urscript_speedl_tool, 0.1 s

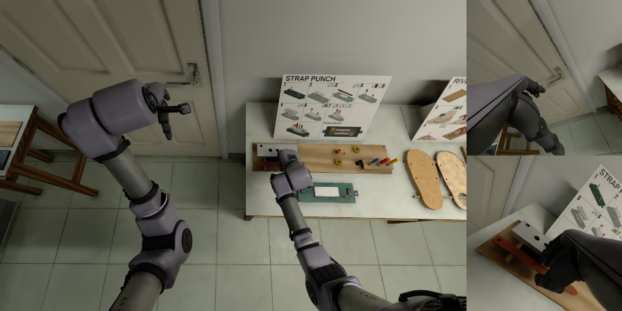R 207 883 305, 0 100 5, 1 -5 100, 22, tips 15 28 124, 22 65 125, 5 65 125, -11 40 66, -27 38 59. L -175 479 297, -1 100 0, 23 0 -97, 96, tips 15 12 123, 26 -105 124, 5 -106 125, -16 -106 122, -40 -102 103. Base. Camera 918, 0 93 36, 100 0 0

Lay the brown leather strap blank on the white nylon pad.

speedl(in_tool([0.000, -0.015, -0.001, 0.00, 0.00, 0.00]), a=5) # right
rq_move(203) # right
set_thumb([-0.011, -0.087, 0.013]) # right
set_index([0.000, 0.054, 0.002]) # right
set_middle([0.000, 0.043, 0.004]) # right
set_ring([0.000, 0.000, 0.038]) # right
set_little([0.001, -0.012, 0.026]) # right
speedl(in_tool([0.000, 0.000, 0.000, 0.00, 0.00, 0.00]), a=5) # left
rq_move(0) # left
set_thumb([0.000, 0.000, 0.000]) # left
set_index([0.000, 0.000, 0.000]) # left
set_middle([0.000, 0.000, 0.000]) # left
set_ring([0.000, 0.000, 0.000]) # left
set_little([0.000, 0.000, 0.000]) # left
set_base([0.000, 0.000, 0.00])
